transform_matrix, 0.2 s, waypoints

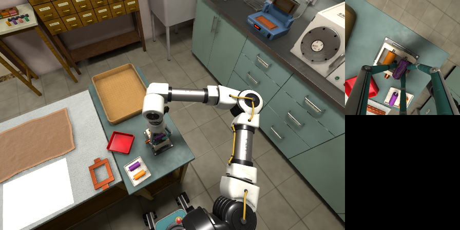R 482 -120 83, 0 -1 -100, -100 -5 0, 28, tips 0 -24 199, 15 11 198, -15 11 199. Camera 154 -37 895, 45 -22 -87, -44 -90 0
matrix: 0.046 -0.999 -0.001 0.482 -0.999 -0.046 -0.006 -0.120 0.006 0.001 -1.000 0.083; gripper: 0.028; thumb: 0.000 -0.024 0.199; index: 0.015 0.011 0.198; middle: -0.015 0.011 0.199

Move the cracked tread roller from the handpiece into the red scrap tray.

matrix: 0.046 -0.999 -0.001 0.492 -0.999 -0.046 -0.007 -0.100 0.007 0.002 -1.000 0.105; gripper: 0.013; thumb: 0.000 -0.017 0.198; index: 0.014 0.008 0.198; middle: -0.013 0.007 0.197
